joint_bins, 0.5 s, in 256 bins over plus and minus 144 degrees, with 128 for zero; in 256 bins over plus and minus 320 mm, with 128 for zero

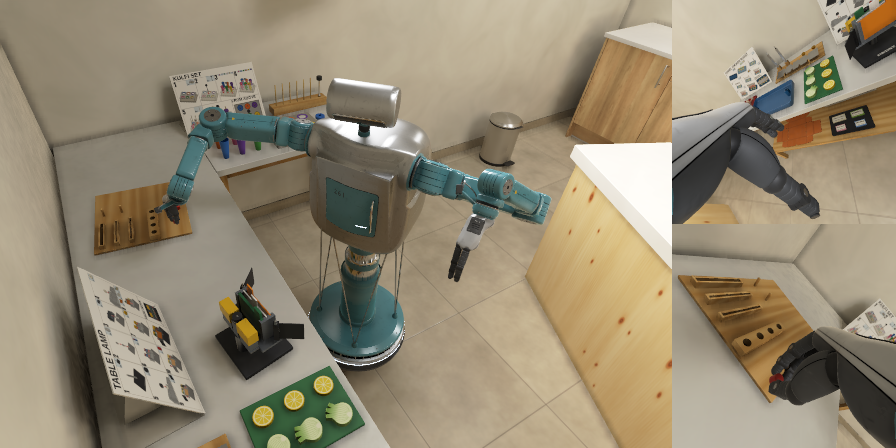R joints 114 68 -122 93 69 -99 137, 439 -539 110, 1 -1 -100, -38 -92 0, 6, tips 16 37 124, 24 59 125, 6 57 125. L joints 131 110 -80 136 95 -93 27, 309 420 302, 0 0 -100, -100 0 0, 96, tips 15 12 123, 21 -106 124, 4 -106 125. Torso joints 285. Base. Camera 1184 520 1129, -66 -36 -66, -50 86 3

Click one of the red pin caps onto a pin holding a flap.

131 118 132 138 129 127 125 0 128 128 128 128 128 128 128 128 128 128 128 128 128 128 128 128 255 128 128 128 128 128 128 128 128 128 128 128 128 128
